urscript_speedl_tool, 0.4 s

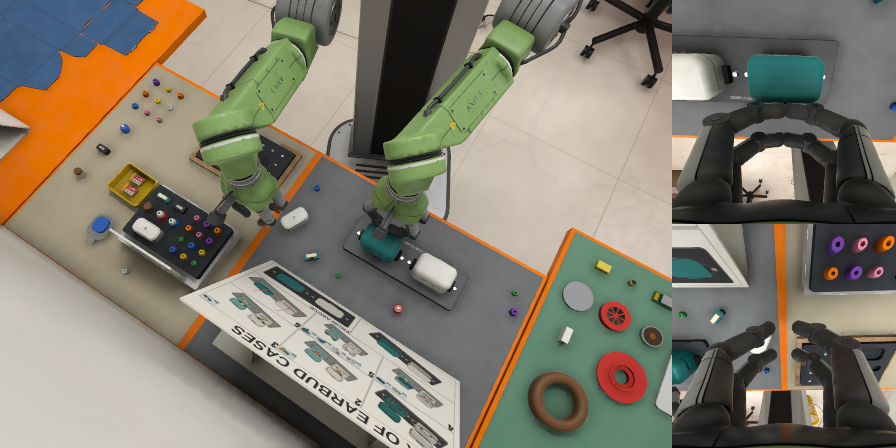R -144 763 315, 0 100 0, -85 0 52, 17, tips 19 -17 146, 18 17 146, -18 16 146, -18 -17 147. L 111 796 303, 0 100 0, -85 0 52, 0, tips 19 6 130, 18 -5 130, -18 -6 130, -18 6 130. Base. Camera 853, 0 94 35, 100 0 0

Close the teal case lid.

speedl(in_tool([0.001, -0.001, 0.000, 0.00, 0.00, 0.00]), a=5) # right
rq_move(219) # right
set_thumb([0.000, 0.000, 0.000]) # right
set_index([0.000, 0.000, 0.000]) # right
set_middle([0.000, 0.000, 0.000]) # right
set_ring([0.000, 0.000, 0.000]) # right
speedl(in_tool([-0.013, -0.001, 0.037, 0.00, 0.00, 0.02]), a=5) # left
rq_move(255) # left
set_thumb([0.000, -0.013, -0.010]) # left
set_index([0.000, 0.020, -0.017]) # left
set_middle([0.000, 0.020, -0.017]) # left
set_ring([0.000, -0.019, -0.017]) # left
set_base([0.000, 0.000, 0.000])
